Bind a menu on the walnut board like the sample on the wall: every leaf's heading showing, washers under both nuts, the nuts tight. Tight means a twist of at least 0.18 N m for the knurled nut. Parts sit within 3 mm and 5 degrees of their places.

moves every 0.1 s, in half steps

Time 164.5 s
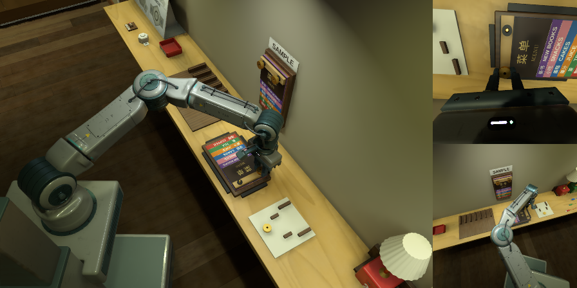C553 R533739404499600500449500586024e451672432

R500500500498620500500
R500500500500596500500e500516504
R500500502500552500500
hold
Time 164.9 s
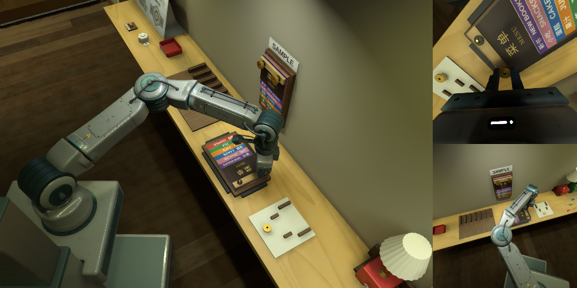C553 R533739403499600499509501600024e451675433

R500500502500504500500
hold
R500500502500502500516
hold
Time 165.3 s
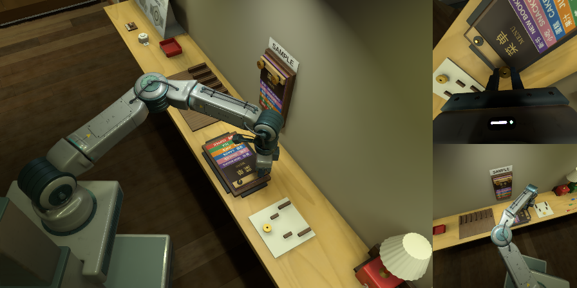C553 R533739403499600499510501599026e451675433

hold
hold
R498500498500494500500
R498498498500458500500
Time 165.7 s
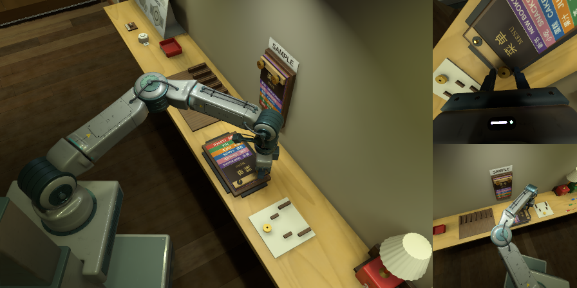C553 R533739404499600499509501600040e451675433

R500496500500418500500e498488498
R500496500500394500500
R500496500500390500500
R500494498500390500500e500480494
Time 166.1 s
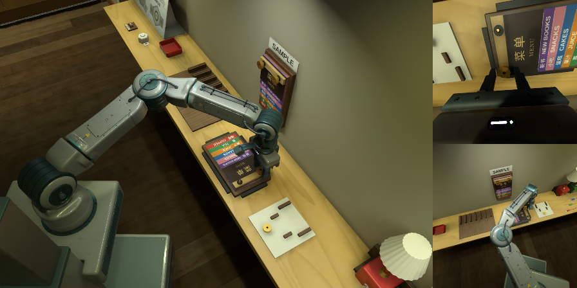C553 R533738404499600499448500585040e450671432

R500494500500392500500
R500496500500392502500e500486494
R500496500500390502500
R500496498500390502500e500482492
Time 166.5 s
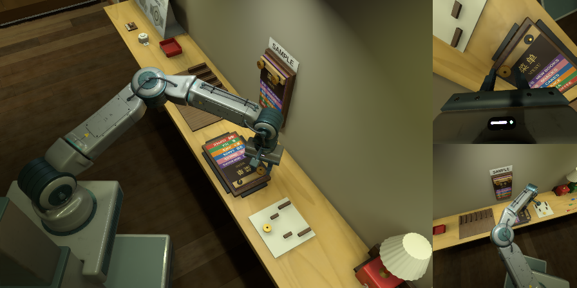C553 R533737404499600499403499526040e450668431

R500494500502390500500
R500496500502390500500e500482492
R500494500500390500500
R500496500500392500500
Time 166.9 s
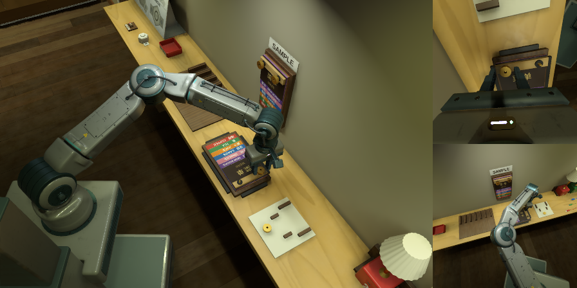C553 R533737403500600499412499452040e450664429

R500494502500392502500e500478488
R500496498500390502500
R500496498500396500500
R500496490502428500500e502484488
